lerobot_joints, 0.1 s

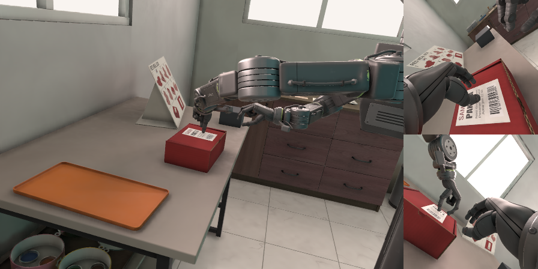R joints 46 31 -86 118 -37 -70 87, 500 16 939, 71 21 -67, 64 20 74, 15, tips 12 25 104, 20 54 105, 5 53 105, -9 34 55, -18 33 50. L joints 84 40 -106 82 113 -22 -32, 609 106 902, 13 -19 -97, -55 80 -23, 24, tips 12 -21 105, 20 -57 106, 5 -58 105, -8 -34 56, -18 -33 50. Torso joints 734. Base. Camera 76 1046 1261, 47 -82 -34, -84 -53 12
{"right_j1.pos": 45.9, "right_j2.pos": 30.7, "right_j3.pos": -86.3, "right_j4.pos": 118.5, "right_j5.pos": -36.9, "right_j6.pos": -69.6, "right_j7.pos": 87.0, "right_grip.pos": 19, "right_thumb_x.pos": 12.4, "right_thumb_y.pos": 25.3, "right_thumb_z.pos": 104.2, "right_index_x.pos": 20.1, "right_index_y.pos": 53.5, "right_index_z.pos": 104.9, "right_middle_x.pos": 5.1, "right_middle_y.pos": 53.1, "right_middle_z.pos": 105.0, "right_ring_x.pos": -8.6, "right_ring_y.pos": 33.8, "right_ring_z.pos": 55.3, "right_little_x.pos": -17.7, "right_little_y.pos": 32.9, "right_little_z.pos": 49.9, "left_j1.pos": 83.6, "left_j2.pos": 40.4, "left_j3.pos": -105.9, "left_j4.pos": 82.3, "left_j5.pos": 113.1, "left_j6.pos": -21.9, "left_j7.pos": -32.0, "left_grip.pos": 30, "left_thumb_x.pos": 12.3, "left_thumb_y.pos": -20.8, "left_thumb_z.pos": 104.8, "left_index_x.pos": 20.4, "left_index_y.pos": -57.5, "left_index_z.pos": 105.6, "left_middle_x.pos": 5.3, "left_middle_y.pos": -57.9, "left_middle_z.pos": 105.5, "left_ring_x.pos": -8.1, "left_ring_y.pos": -33.8, "left_ring_z.pos": 55.9, "left_little_x.pos": -18.0, "left_little_y.pos": -32.8, "left_little_z.pos": 50.4, "t1.pos": 734.4, "forward.pos": 0.0, "left.pos": 0.0, "turn_left.pos": 0.0}

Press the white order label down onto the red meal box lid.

{"right_j1.pos": 45.9, "right_j2.pos": 30.6, "right_j3.pos": -86.3, "right_j4.pos": 118.4, "right_j5.pos": -36.9, "right_j6.pos": -69.6, "right_j7.pos": 87.0, "right_grip.pos": 19, "right_thumb_x.pos": 12.2, "right_thumb_y.pos": 25.4, "right_thumb_z.pos": 104.2, "right_index_x.pos": 20.2, "right_index_y.pos": 53.6, "right_index_z.pos": 104.9, "right_middle_x.pos": 5.1, "right_middle_y.pos": 52.7, "right_middle_z.pos": 104.7, "right_ring_x.pos": -8.6, "right_ring_y.pos": 33.9, "right_ring_z.pos": 55.5, "right_little_x.pos": -17.5, "right_little_y.pos": 33.3, "right_little_z.pos": 49.3, "left_j1.pos": 82.5, "left_j2.pos": 40.7, "left_j3.pos": -107.0, "left_j4.pos": 83.8, "left_j5.pos": 111.4, "left_j6.pos": -19.6, "left_j7.pos": -30.6, "left_grip.pos": 30, "left_thumb_x.pos": 12.5, "left_thumb_y.pos": -21.3, "left_thumb_z.pos": 104.9, "left_index_x.pos": 20.3, "left_index_y.pos": -57.5, "left_index_z.pos": 105.7, "left_middle_x.pos": 5.3, "left_middle_y.pos": -57.3, "left_middle_z.pos": 104.8, "left_ring_x.pos": -8.2, "left_ring_y.pos": -33.2, "left_ring_z.pos": 55.9, "left_little_x.pos": -17.9, "left_little_y.pos": -32.9, "left_little_z.pos": 50.1, "t1.pos": 734.5, "forward.pos": 0.1, "left.pos": 0.0, "turn_left.pos": 0.0}
